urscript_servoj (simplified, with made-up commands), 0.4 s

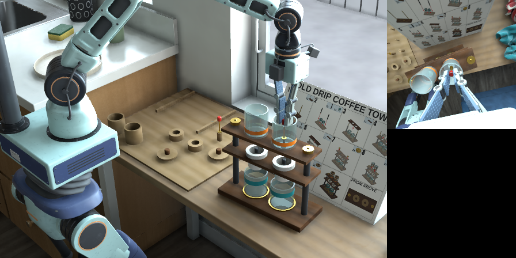R joints 36 36 -19 78 13 68 -57, 412 -424 1050, 0 0 -100, 1 -100 0, 12. Torso joints 385. Base. Camera -690 -1292 1881, 57 63 -53, 73 -69 -4
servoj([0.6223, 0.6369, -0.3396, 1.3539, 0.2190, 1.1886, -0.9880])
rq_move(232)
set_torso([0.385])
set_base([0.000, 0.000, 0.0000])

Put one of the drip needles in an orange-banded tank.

servoj([0.6245, 0.6501, -0.3348, 1.3737, 0.2232, 1.1559, -0.9920])
rq_move(254)
